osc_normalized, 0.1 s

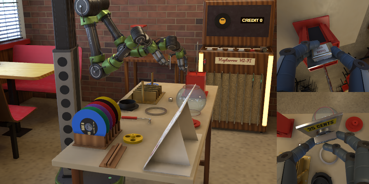R 521 -302 312, 63 3 -78, -10 -99 -12, 26, tips 0 -24 144, 12 34 147, -12 6 140. L 683 85 192, 32 13 -94, 44 86 27, 31, tips 0 25 145, 12 -15 144, -12 -31 147. Base. Camera 419 -2177 690, -3 96 -28, 100 2 -2

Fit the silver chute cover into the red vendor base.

[0.000, 0.000, 0.000, 0.000, 0.000, 0.000, 0.82, 0.000, 0.000, 0.000, 0.000, 0.000, 0.000, 0.000, 0.000, 0.000, -0.002, 0.000, -0.013, 0.000, 0.000, 0.000, 0.75, 0.000, 0.000, 0.000, 0.000, 0.000, 0.000, 0.000, 0.000, 0.000, 0.000, 0.000, 0.000]
